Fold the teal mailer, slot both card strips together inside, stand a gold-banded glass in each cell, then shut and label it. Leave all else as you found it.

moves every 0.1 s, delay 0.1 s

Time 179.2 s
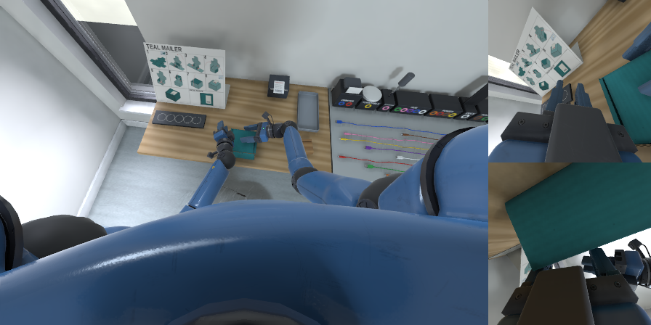C568 R496700371409541511478477405071e550642292 L471684376485534593544587476026e447649248

R498479505506497495500 L488495543505508528500
R504483498518490489500 L490496540504508526500
R509487493524487486500 L494498525503505515500
R513489490525487486494 L499499508501502505500
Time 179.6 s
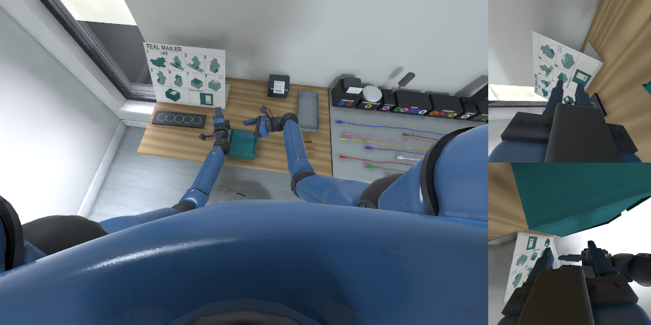C568 R496692372413549511485495401065e550644289 L466682393485522596505598479026e451647262

R517489487524487486494
R520490485524487486494
R523491482522485485494
R526491481520484483494
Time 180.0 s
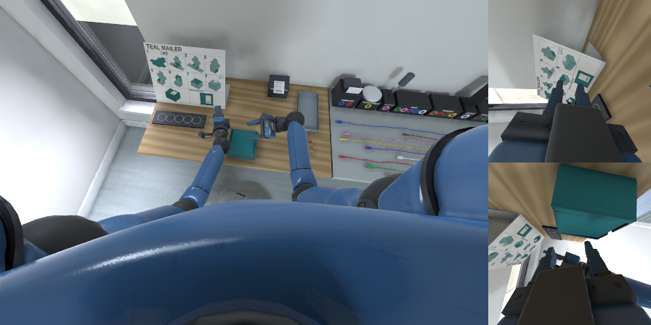C568 R504688366423562515508533406053e550647279 L466682394486521597503598479026e451646265

R529491480519484481494
R530491478519484481494
R531490478518484481494
R531490477516484480494
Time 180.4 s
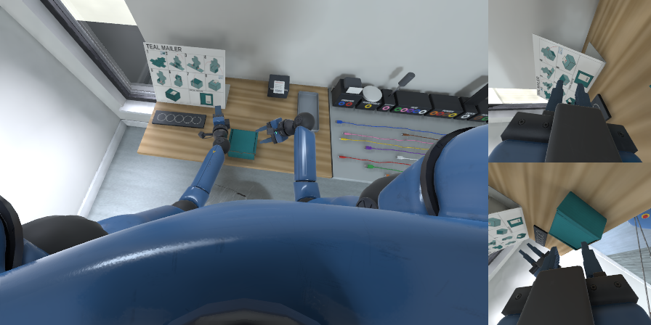C568 R518683357439577520542552426041e551649267 L466682394486521597503598479026e451646264

R533489476514482479494
R534488476512482478495
R533487477511482477500
R533487478510481477500
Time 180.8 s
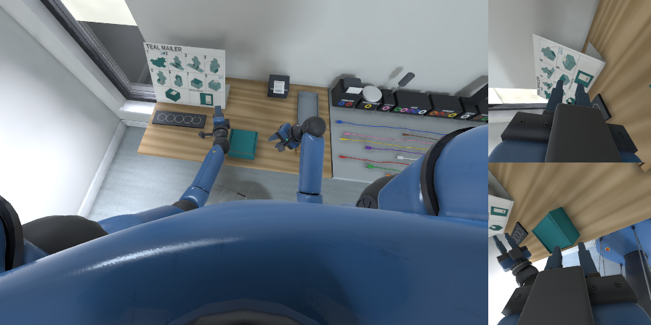C568 R533678347461589524575546453033e551650257 L466682394486521597503598479026e451646264

R533486477507481476500
R534485476503481475500
R534485476501481475500
R531486479501482477500
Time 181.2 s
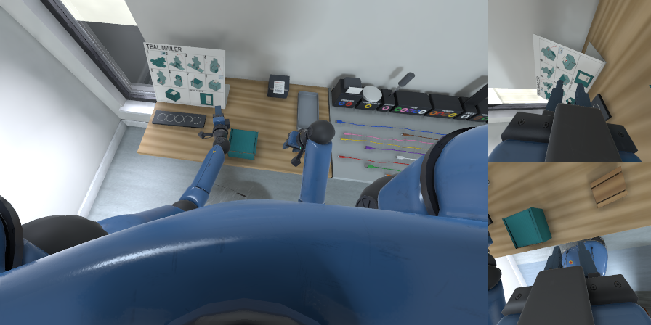C568 R548671336487596526597518482033e550649250 L466682394486521597503598479026e451646264

R518492487500489486500
R505498496
R500500500500500499500
R500500501
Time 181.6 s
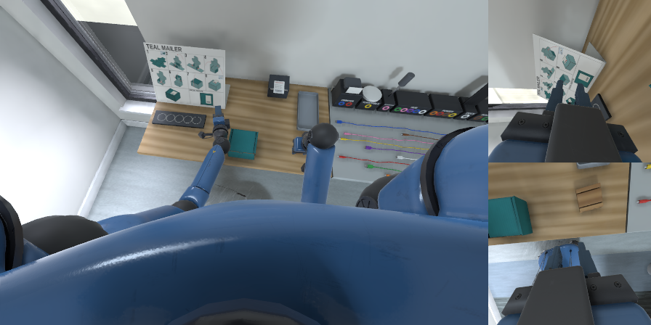C568 R554668332500597526600501495033e550649246 L466682394486521597503598479026e451646265

hold
B504495495
B511486486
B518477477
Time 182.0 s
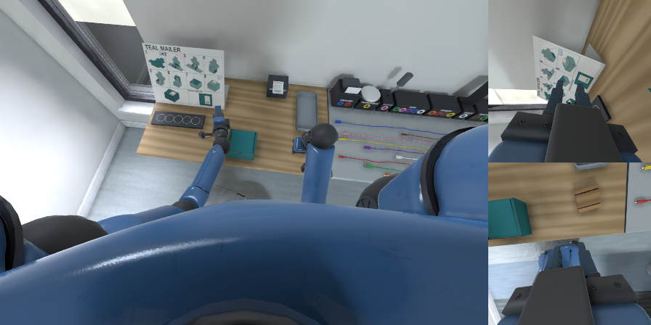C568 R555668332501597526600500495033e551649247 L467682395486521597503598479026e452647264

B524469470
L504502504 B529462465
B532458461
B532458460
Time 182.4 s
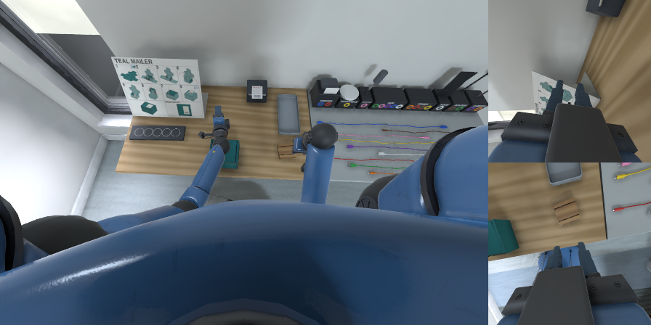C568 R554668332501597526600500495033e548649244 L466682394486521597503598479026e449647261

B531460461
B527464464
B523470470
B517478478
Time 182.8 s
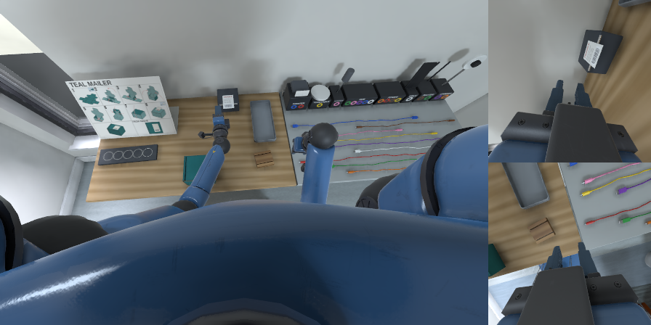C568 R554669331500597526600501495033e548649244 L466682394485522597503598479026e449646261

B510488487
R497498498500500499500
hold
hold
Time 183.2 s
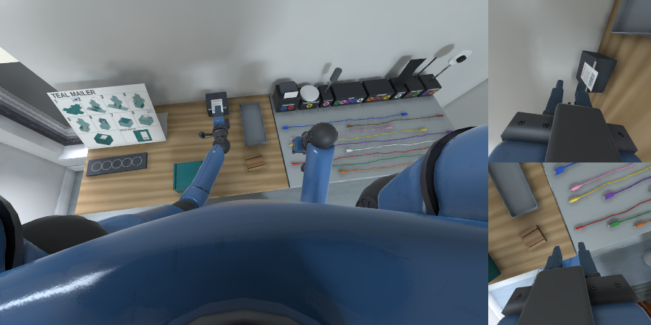C568 R554669331501597525600501495033e549649245 L465682394485522597503598479026e450646263

hold
R502501501
hold
hold
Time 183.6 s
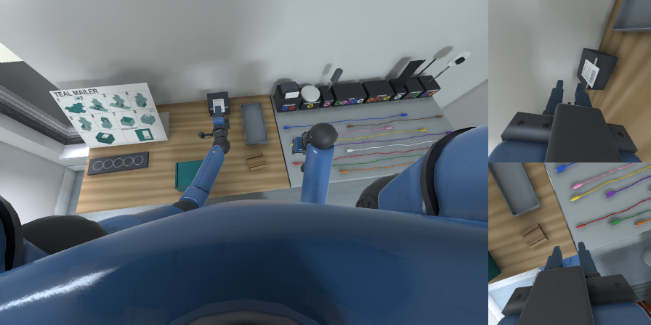C568 R554668332501597525600500495033e551649246 L466682394486521597503598479026e451647264

hold
hold
hold
R500501500 L500501500
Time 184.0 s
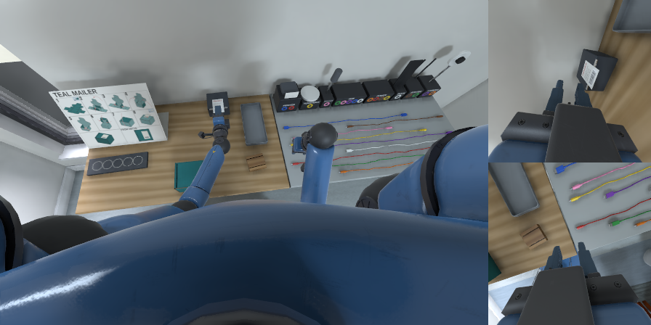C568 R554668332501597525600500495033e551649246 L466682394486521597503598479026e451647264

R501507501e500506500 L501506501e500506500
R501515500e500515500 L501514501e500515500
R500521500e500520499 L500521500e500520500
R499524500e500520498 L500525499e500520501
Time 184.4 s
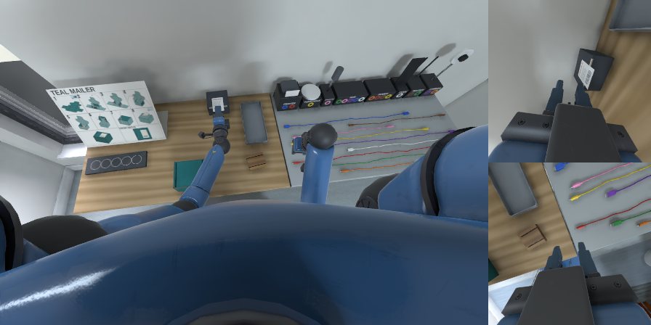C568 R554669332501597525600500495033e550648246 L466682394486521597503598479026e451645264

R499523499e500520498 L500523500e500519501
R500520499e500520499 L500520500e500520500
R501518500e500520501 L500518500e500520499
R501514500e500520504 L500514500e499521498
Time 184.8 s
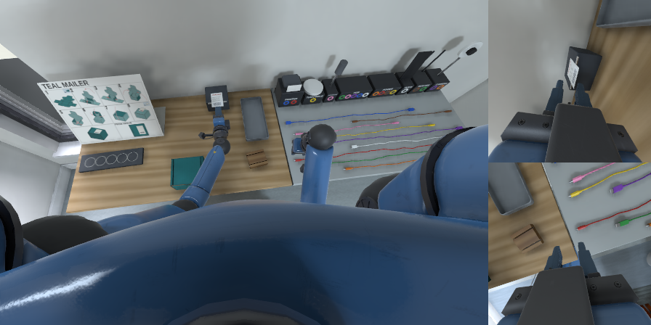C568 R554670332501597525600500495033e551648245 L466683394486521597503598479026e451645265

R500506500e500513503 L500506500e499513498
hold
hold
hold
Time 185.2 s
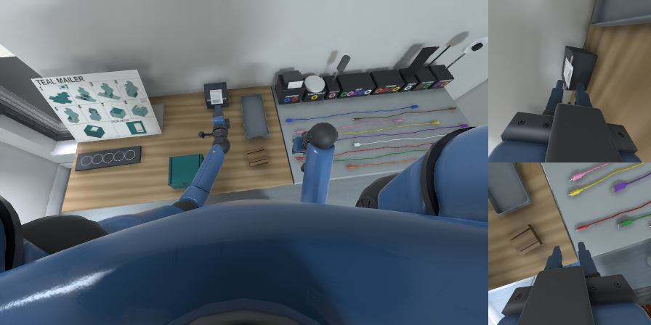C568 R554668332501597525600500495033e550649246 L466681394486521597503598479026e451647264

hold
R504496502502499500500
R508492505504497500500
R511489509505496500500
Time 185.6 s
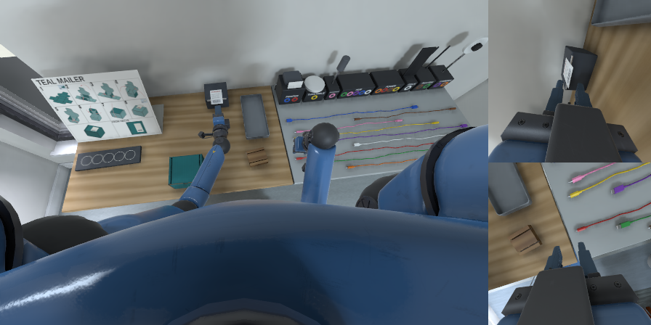C568 R555667332501596528600500496033e550649246 L466682394486521597503598479026e451647264

R513487513505496500500
R510486512505497500500
R507487509504497500500
R505488506503497500500
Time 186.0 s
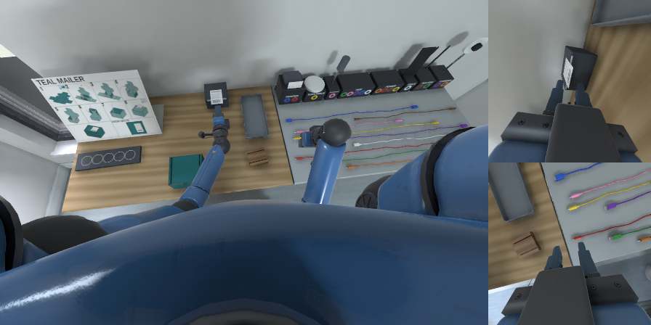C568 R560661337499594535600501502033e550649250 L466682394486521597503598479026e451647264

R504490503502498499500
hold
R500498501501500500500
hold
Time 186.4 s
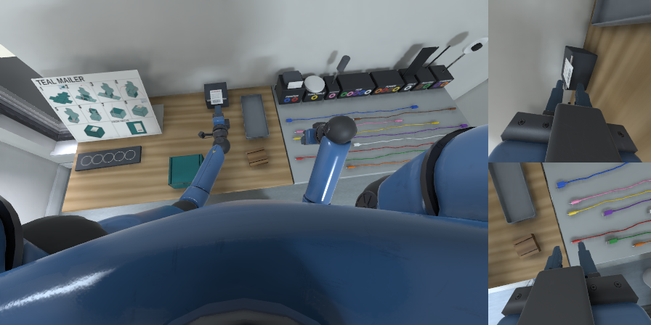C568 R561658339498593537600500505033e550650253 L466682394486521597503598479026e451647264

R500500500
L499500501
L497502508
L496503516
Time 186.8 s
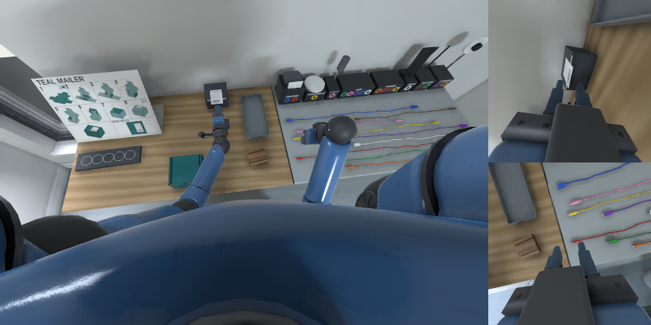C568 R561658339498593538600500505033e550650253 L465682395486521597503598479026e451646264

L495503520
L495504521
L496504520
L497504519501501500500
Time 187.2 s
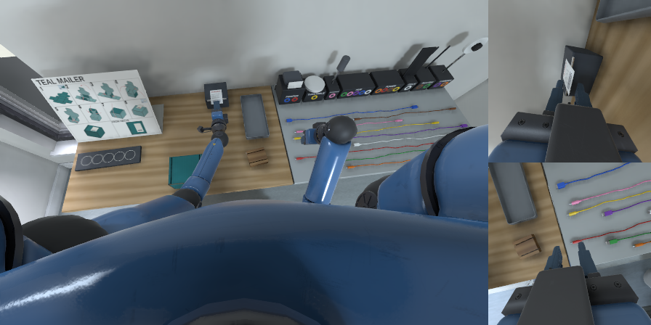C568 R561658339498593537600500505033e550650252 L463684404486521597503598479026e452644273

L497503515
L499502509
L500501504
hold
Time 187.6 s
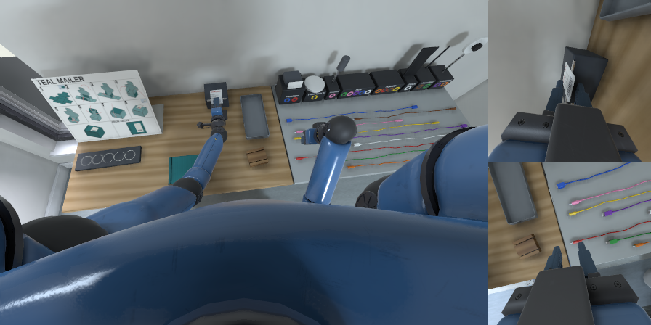C568 R561658339498593537600500505033e550650252 L462685409486520597503598480026e453640281

hold
L500500500500500500474
L500500500
hold
hold
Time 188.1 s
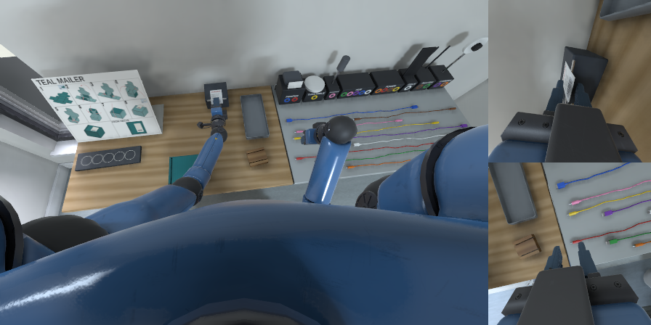C568 R561658339498593537600500505033e550650252 L462685409486520597503598480017e454640282

hold
L500503499499500500500
hold
hold
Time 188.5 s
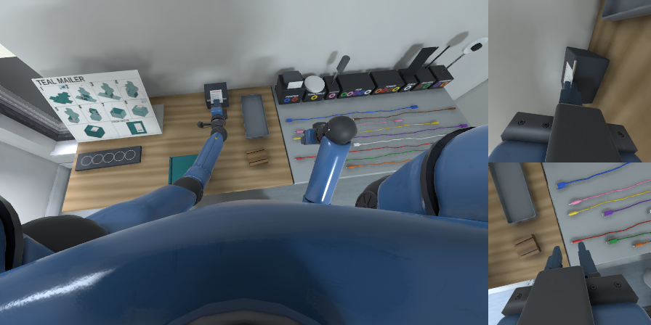C568 R561658339498593538600500505033e550650253 L462684410486520597503598480000e453640282

hold
R483503501501487501494 L500494499
R466505502502475502500 L501486499
R459506501503471503500 L501481497
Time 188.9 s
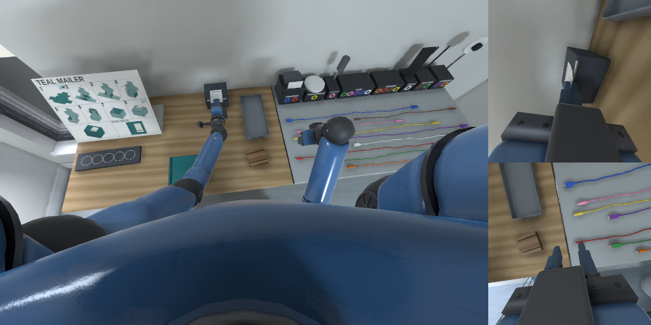C568 R556659339492592538598501518033e550649251 L462682409486520597503598480000e453640280

R456506499503470503500 L500481495
R452505499504470503500 L500480496
R450505498503471503494 L498481494
R449506497503472503500 L487481483
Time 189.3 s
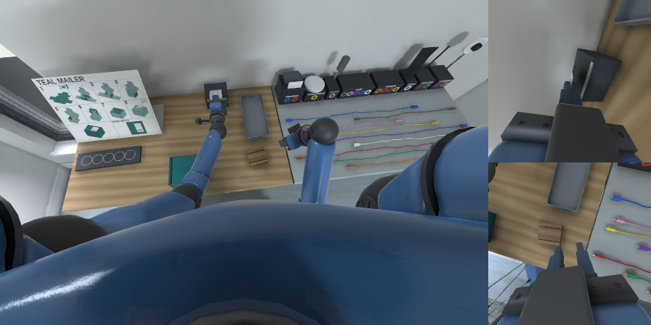C568 R536662339472590534580502560022e551649250 L463674408486521597503598480000e452642276

R448505496503474503494 L475480470501500500500
R447504495502477503500 L469478464502500499500
R448503494502479504494 L468476463503500499500
R449503493502481505500 L469476465503500500500
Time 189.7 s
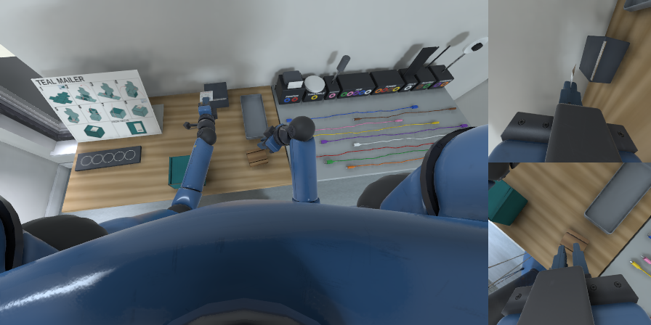C568 R513664337458587524552502585010e551650253 L452665395487519597504598481000e448647261

R449503494502482505497 L471475467503499500500
R449503494502482504500 L473473470503499500500
R449503493501482504497 L476472474503500499500
R449502492501482504500 L483475481503500499500
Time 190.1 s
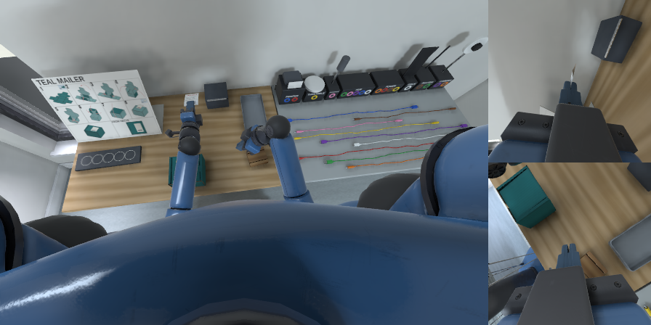C568 R490666334447584512526502597000e550650258 L440653380486515598504599485000e444650244

R449502491501483505500 L491479486503499500500
R450502491501483505500 L498486490502500500500
R453501492502483504500 L504492491
R464501494501487503500 L508499487500500500500
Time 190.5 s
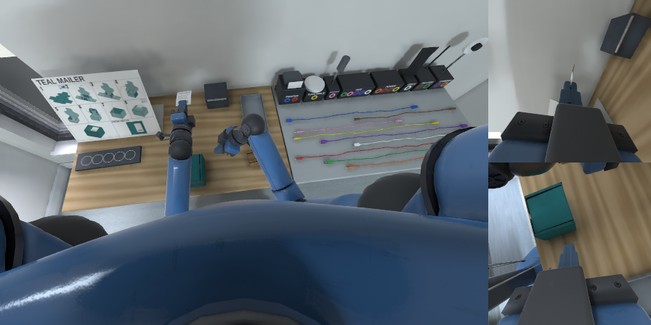C568 R468667329440580498499501600000e544649267 L437645374487512598505599488000e444649237

R476500496501492502500 L511504480499500500500
R488499498501496501500 L511511469497501501500
L509516459497501501500
L506518454498500501500
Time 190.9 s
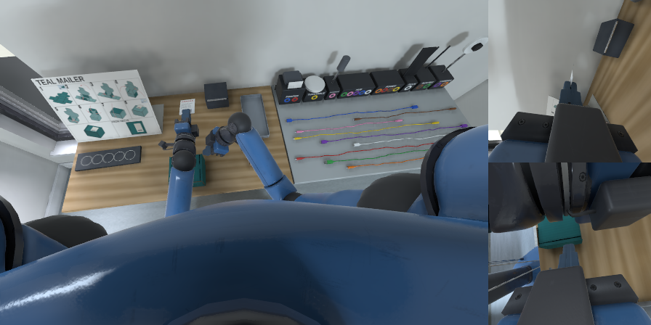C568 R459667328439579493488500599000e540648271 L441649362487515598504599485000e443649228

L504519453498500501500
L501520453
L499519453499501500500
R500500500 L498518453498501500500
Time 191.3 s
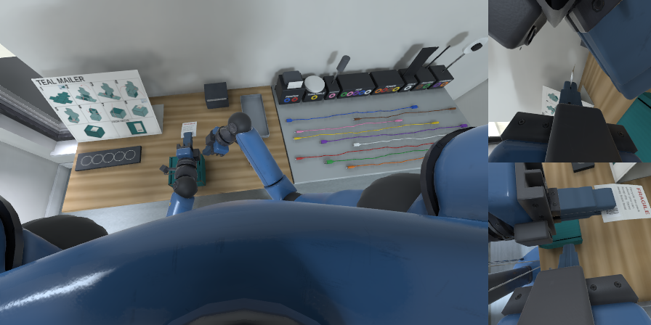C568 R459667328439579493488500599000e539648272 L443657341487518598503598483000e439643208

L497518452
L496519452499500500500
L497518454499500500500
L497513465
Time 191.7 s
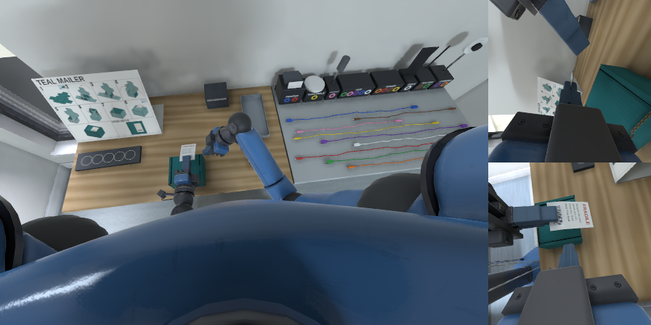C568 R459667328439579493488500599000e539648272 L441666320488520597503598480000e433632190

L498507478500500500500
L499503490
hold
hold
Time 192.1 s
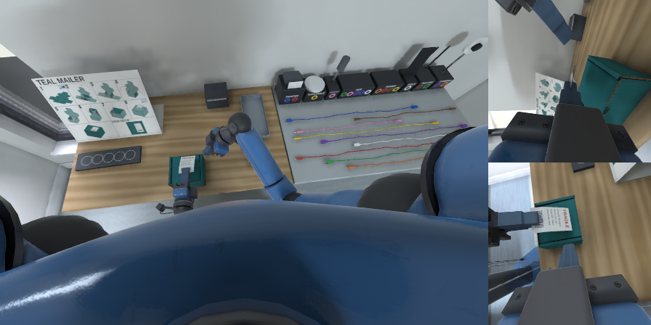C568 R459667328439579493488500599000e540648272 L441668311488521597503598480000e425626184

hold
hold
hold
R481507497 L500508500
R463514494 L500516499
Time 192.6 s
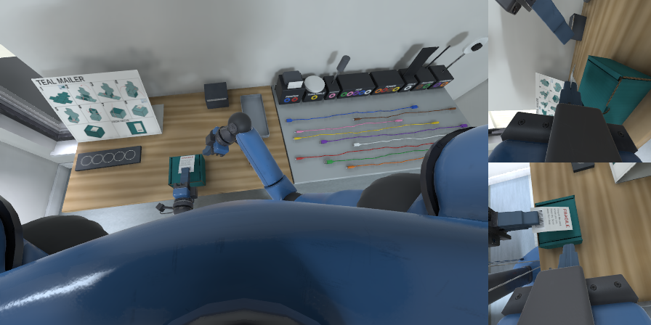C568 R459667328439579493488500599000e540648272 L441668311488521597503598480000e425626184

R461517493500499500500 L499518499
R467516495 L499518500
R476518496 L500518499
R485519498 L501516499
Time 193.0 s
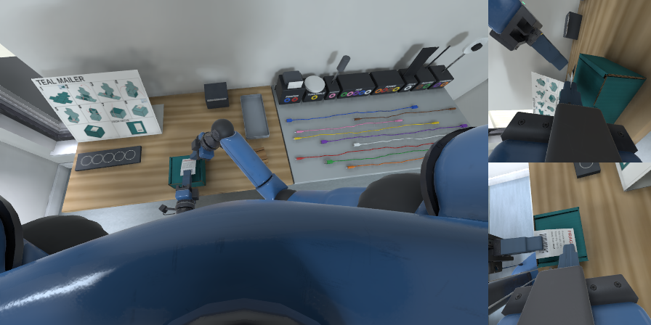C568 R443674325439579492487500599000e534646274 L441676311488520597503598480000e426628186

R493516499 L501510500
R499512499
R501511499
R500510500
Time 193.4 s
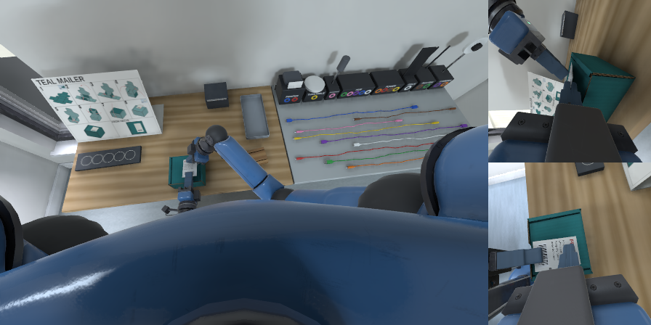C568 R439681324439579492487500599000e532646274 L441681311488520597503598480000e426629188

R500507500
L500500499500500500512
hold
hold
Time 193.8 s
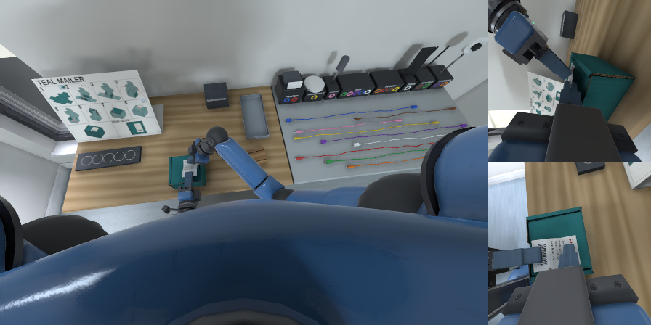C568 R439682325438578492487500599000e532646274 L441681311487521597503598480000e426630188

R500507500
hold
hold
R500507500499500499500
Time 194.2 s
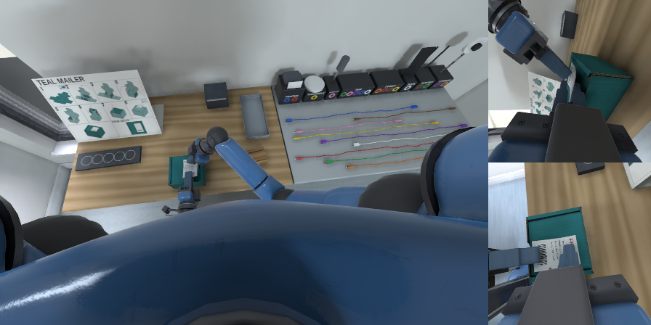C568 R439682325438578493487499599000e532646275 L441681311487520597503598480012e425629188

hold
L499500501
hold
hold
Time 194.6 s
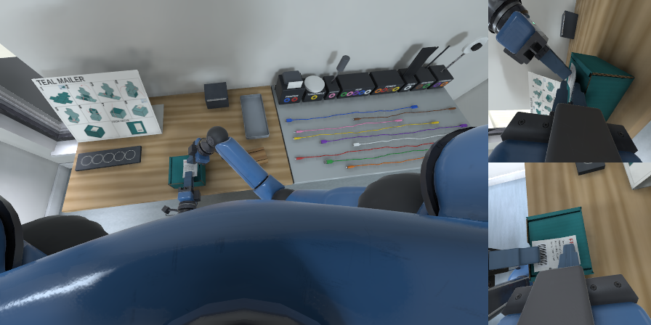C568 R439682325438578492487500599000e532646275 L441681311488520597503598480012e425629188

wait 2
L499500502
hold
L499500502
hold
